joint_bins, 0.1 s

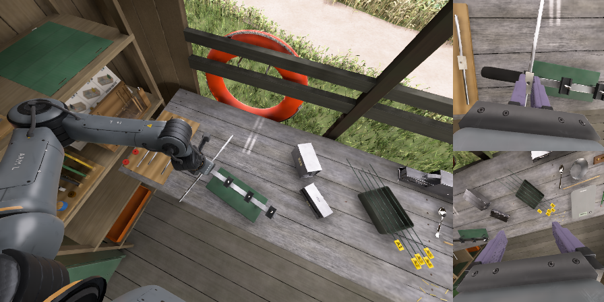R joints 137 12 131 63 68 62 26, 538 -525 488, 1 1 -100, -10 -99 -1, 94. L joints 74 52 -95 124 -69 -34 -37, 425 198 142, 33 -7 -94, -21 -98 0, 16. Torso joints 586. Base. Camera 217 25 798, 40 18 -90, 40 -91 0

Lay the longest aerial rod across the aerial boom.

128 128 128 128 128 128 128 255 126 128 127 126 130 127 126 0 128 128 128 128
